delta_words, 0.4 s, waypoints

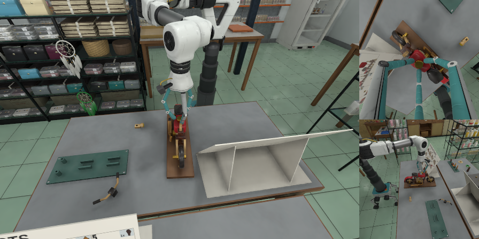R 2 429 453, 0 100 0, -28 0 96, 30, tips 0 -22 200, 19 11 199, -19 10 200. Base. Camera 1411, 0 69 72, 100 0 0

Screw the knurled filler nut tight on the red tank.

R up 1 ccw 1 close 4t500503500i499499500m503499500 B500500500
